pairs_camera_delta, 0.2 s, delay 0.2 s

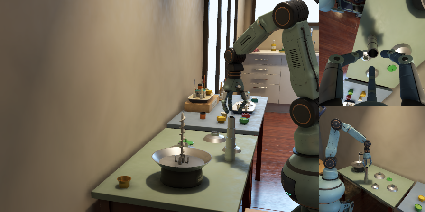R 340 17 1829, -1 98 21, -90 -10 42, 48, tips 0 -32 146, 27 16 146, -28 16 147. Base. Camera 650, 0 -98 -21

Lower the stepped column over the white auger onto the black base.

position x=-3 y=+40 z=+8 rotation rx=+0.0 ry=+0.0 rz=+0.0 grip=-11 thumb thumb_x=+0 thumb_y=+6 thumb_z=-1 index index_x=-6 index_y=-4 index_z=-1 middle middle_x=+7 middle_y=-4 middle_z=-1 | base forward=+0 left=+0 turn_left=+0.0
